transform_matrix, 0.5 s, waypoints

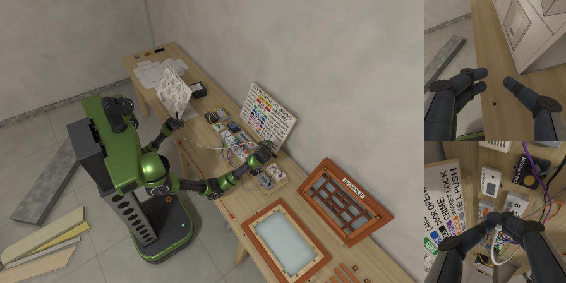R 721 -245 201, 24 40 -89, -90 -25 -36, 0, tips 0 -7 144, 12 -3 142, -12 13 147. L 403 365 71, 0 77 -64, 92 -24 -30, 22, tips 0 20 146, 12 -19 146, -12 -19 147. Base. Camera 20 -798 1360, 33 52 -79, 85 -53 0
right matrix: 0.368 -0.898 0.243 0.721 -0.882 -0.255 0.395 -0.245 -0.293 -0.360 -0.886 0.201; gripper: 0.000; thumb: 0.000 -0.007 0.144; index: 0.012 -0.003 0.142; middle: -0.012 0.013 0.147
left matrix: 0.387 0.922 -0.004 0.403 0.588 -0.243 0.772 0.365 0.711 -0.301 -0.636 0.071; gripper: 0.022; thumb: 0.000 0.020 0.146; index: 0.012 -0.019 0.146; middle: -0.012 -0.019 0.147
base: 0.000 0.000 0.000

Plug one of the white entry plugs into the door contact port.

right matrix: 0.279 -0.953 0.115 0.787 -0.768 -0.149 0.622 -0.240 -0.576 -0.262 -0.774 0.143; thumb: 0.000 0.012 0.134; index: 0.012 -0.010 0.137; middle: -0.012 -0.014 0.132
left matrix: 0.387 0.922 -0.005 0.403 0.588 -0.243 0.772 0.365 0.710 -0.301 -0.636 0.071; index: 0.012 -0.019 0.147
